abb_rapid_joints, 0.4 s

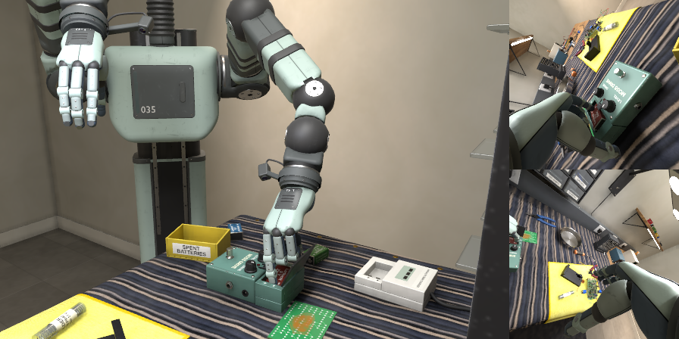R joints 151 5 36 93 38 -22 -3, 553 -69 266, 0 0 -100, 100 0 0, 81, tips 13 -10 103, 18 89 104, 3 90 105, -11 90 102. L joints 119 -10 -25 83 -40 1 -24, 609 190 39, 9 11 -99, -78 63 0, 48, tips 13 2 105, 13 -81 106, 5 -37 63, -9 -33 56. Torso joints 655. Camera 1171 50 348, -95 16 -26, 17 99 0
T_ROB_R: MoveAbsJ [151.3,4.7,36.5,93.0,37.6,-22.1,-2.8], vmax, fine, tool0;
T_ROB_R: g_MoveTo 80.6;
T_ROB_R: Set_thumb [12.5,-10.3,103.3];
T_ROB_R: Set_index [17.8,89.0,104.3];
T_ROB_R: Set_middle [3.3,89.6,105.3];
T_ROB_R: Set_ring [-10.6,89.9,102.2];
T_ROB_L: MoveAbsJ [119.3,-9.8,-24.8,82.8,-40.1,1.5,-23.6], vmax, fine, tool0;
T_ROB_L: g_MoveTo 47.6;
T_ROB_L: Set_thumb [12.8,1.6,104.5];
T_ROB_L: Set_index [12.7,-80.7,105.6];
T_ROB_L: Set_middle [5.1,-36.6,62.9];
T_ROB_L: Set_ring [-8.7,-33.4,55.6];
Set_torso [654.7];

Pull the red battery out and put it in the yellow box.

T_ROB_R: MoveAbsJ [151.2,4.6,36.4,92.7,37.6,-22.2,-3.0], vmax, fine, tool0;
T_ROB_L: MoveAbsJ [117.9,-7.5,-23.7,85.5,-41.8,9.6,-27.5], vmax, fine, tool0;
T_ROB_L: g_MoveTo 52.7;
T_ROB_L: Set_thumb [12.8,1.7,104.5];
T_ROB_L: Set_index [13.9,-90.6,103.0];
T_ROB_L: Set_middle [5.6,-36.6,62.7];
T_ROB_L: Set_ring [-8.7,-33.5,55.6];
